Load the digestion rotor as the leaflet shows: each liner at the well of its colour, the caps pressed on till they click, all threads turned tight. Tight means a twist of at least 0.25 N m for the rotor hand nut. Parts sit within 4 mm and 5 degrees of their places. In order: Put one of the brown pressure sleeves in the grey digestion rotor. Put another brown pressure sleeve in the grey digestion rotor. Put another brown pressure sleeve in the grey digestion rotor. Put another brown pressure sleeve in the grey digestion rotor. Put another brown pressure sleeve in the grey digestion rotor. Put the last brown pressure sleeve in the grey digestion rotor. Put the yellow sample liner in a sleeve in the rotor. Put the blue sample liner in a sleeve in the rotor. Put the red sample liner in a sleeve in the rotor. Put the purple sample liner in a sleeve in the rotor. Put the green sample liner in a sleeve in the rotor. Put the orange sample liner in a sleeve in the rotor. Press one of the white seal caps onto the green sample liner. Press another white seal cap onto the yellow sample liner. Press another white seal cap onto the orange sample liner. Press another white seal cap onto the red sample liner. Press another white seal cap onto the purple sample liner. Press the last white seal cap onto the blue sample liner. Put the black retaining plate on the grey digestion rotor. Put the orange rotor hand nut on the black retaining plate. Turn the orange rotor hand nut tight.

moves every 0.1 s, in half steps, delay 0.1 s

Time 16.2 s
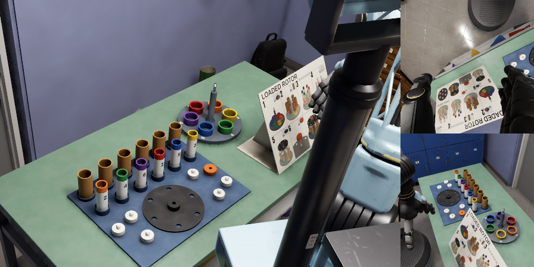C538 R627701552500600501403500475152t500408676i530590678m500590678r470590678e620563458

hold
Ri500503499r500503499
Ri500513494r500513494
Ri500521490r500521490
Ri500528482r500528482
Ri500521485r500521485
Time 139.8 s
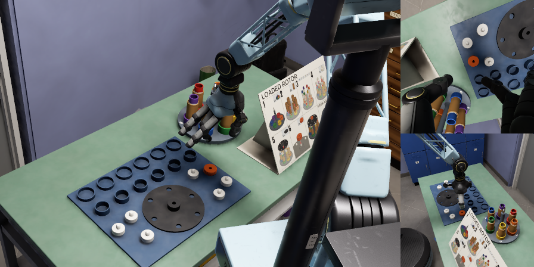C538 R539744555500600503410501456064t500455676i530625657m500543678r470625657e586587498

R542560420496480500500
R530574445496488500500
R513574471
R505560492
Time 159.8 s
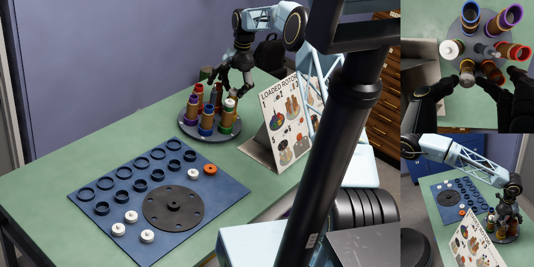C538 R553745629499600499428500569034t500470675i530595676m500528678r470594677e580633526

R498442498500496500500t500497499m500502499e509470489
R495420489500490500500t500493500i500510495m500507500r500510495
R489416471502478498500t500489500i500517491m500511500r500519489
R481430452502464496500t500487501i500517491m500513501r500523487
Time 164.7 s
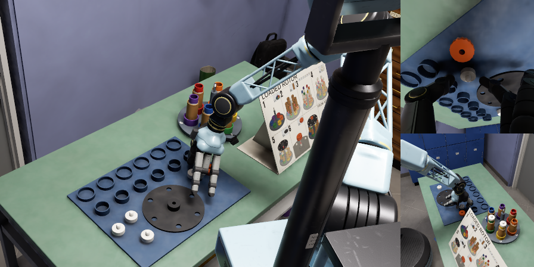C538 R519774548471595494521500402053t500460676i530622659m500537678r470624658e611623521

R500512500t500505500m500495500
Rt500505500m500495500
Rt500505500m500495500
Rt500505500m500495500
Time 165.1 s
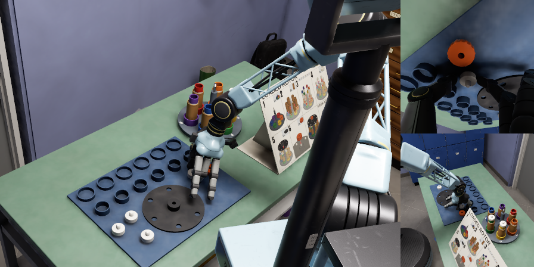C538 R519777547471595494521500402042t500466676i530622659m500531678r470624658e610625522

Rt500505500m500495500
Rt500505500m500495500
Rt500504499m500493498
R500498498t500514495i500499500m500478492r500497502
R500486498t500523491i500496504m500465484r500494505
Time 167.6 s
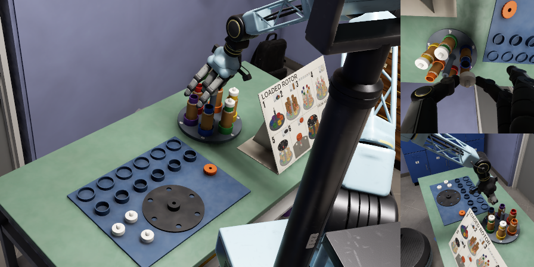C538 R531728605479596520429499430030t500473675i530595676m500526677r470595676e603602510

R521484593502540500500
R521486594502538500500
R520492598502536498500
R520514598502530498500
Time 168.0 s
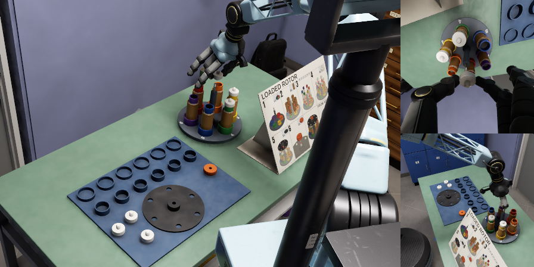C538 R535725624485596525412498453030t500473675i530595676m500526677r470595676e595609515

R517538590502522498500
R512558559502512498500
R505562527
R500550504
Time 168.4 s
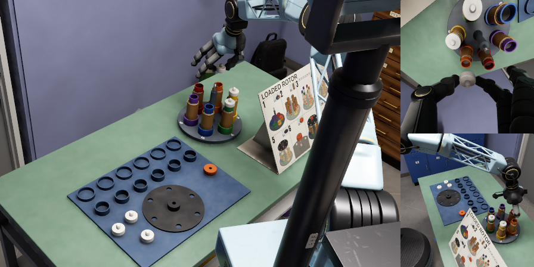C538 R539731642490596527405499468030t500473675i530595676m500526677r470595676e588624524

R500532498502500500500
R500520498
R502514498
hold
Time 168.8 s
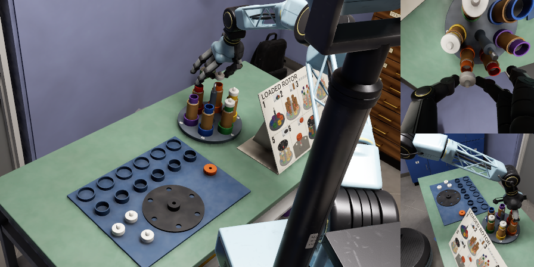C538 R539739643490596527405499469030t500473675i530595676m500526677r470595676e587629525

R500502500
hold
hold
R502506502
R504514502498500500500
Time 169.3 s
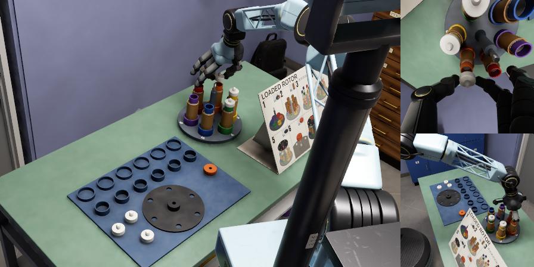C538 R539740643490596528405499468030t500473675i530595676m500526677r470595676e587629525

R504518502
R500518502498500500500
R500518500
R500522500
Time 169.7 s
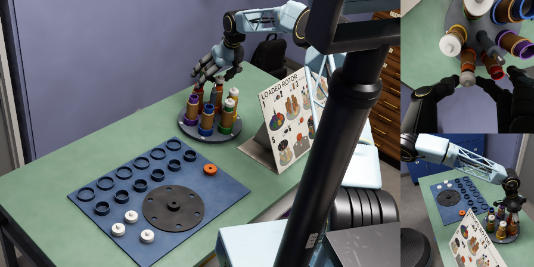C538 R539743643490596526405499468030t500473675i530595676m500526677r470595676e587632527

R500524500
R500526498
R500528498
R500532500
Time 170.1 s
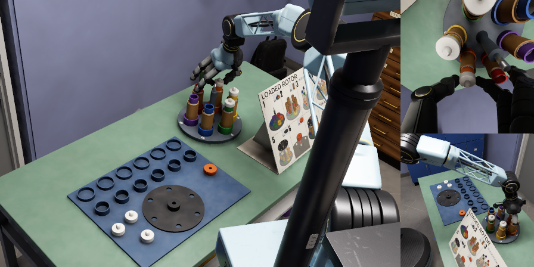C538 R539746643490596527405499469030t500473675i530595676m500526677r470595676e587634527

hold
hold
R500516496
R500502498
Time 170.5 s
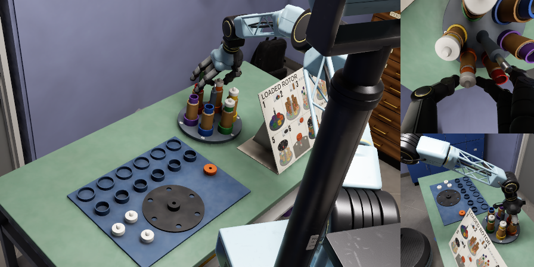C538 R539747644490596527405499469029t500473674i530595676m500526677r470595676e587634527

R500492498
R500484500
R500484500
R500490500
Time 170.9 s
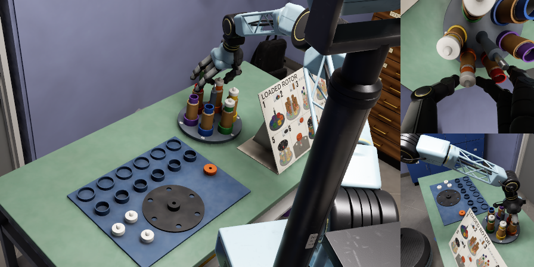C538 R539745643490596526405499468030t500473675i530595676m500526677r470595676e587633527

hold
hold
R500506498t500513496m500479493
R500512500t500501500m500499500
R500510500t500499500m500501500
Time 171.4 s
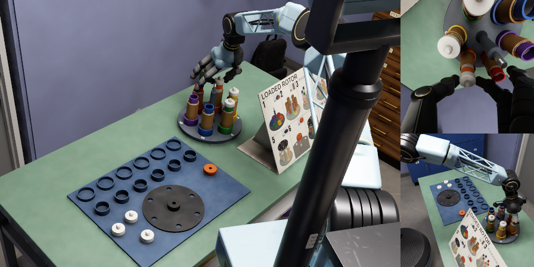C538 R539745643490596526405499468030t500473675i530595676m500526677r470595676e587633527

R500500500
R500484498t500499499
R500466498m500500499
R499440494t500495500i500502499m500504500r500502499e511466487
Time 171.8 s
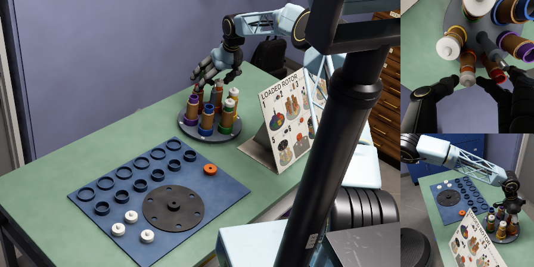C538 R539745643490596526405499468035t500471675i530595676m500529678r470595676e587633527

R494424479t500491501i500515492m500509501r500515492
R485430448498500500500t500487501i500522487m500512501r500520489
R472450417498498500500t500488501i500523485m500511501r500520488
R466478398496498500500m500508500r500515489
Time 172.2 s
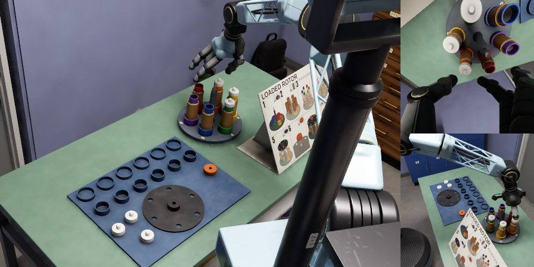C538 R538732638490596526405499468048t500464675i530606671m500535678r470607670e589622522

R464496392496498500500t500495500i500510492r500510491
R463506390494496499500t500497500i500506495r500507494
R463506390494496497500r500505496
R465506390494496497500i500502498
